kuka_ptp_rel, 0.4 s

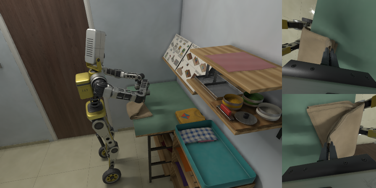R joints 67 11 -83 76 74 -90 -26, 445 -12 894, -11 0 -99, -99 0 11, 5. L joints 53 25 -62 86 61 -101 -39, 451 120 894, -11 0 -99, 99 0 -11, 4. Torso joints 482. Base. Camera 24 -1304 1826, 25 81 -53, 94 -32 -5

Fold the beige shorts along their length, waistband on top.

R: PTP_REL {A1 -0.22, A2 -3.31, A3 0.32, A4 -9.34, A5 1.85, A6 -0.22, A7 -6.26}
R: GRIP(0.0)
L: PTP_REL {A1 1.47, A2 -3.23, A3 -0.36, A4 -8.91, A5 1.16, A6 0.23, A7 -4.49}
L: GRIP(0.0)
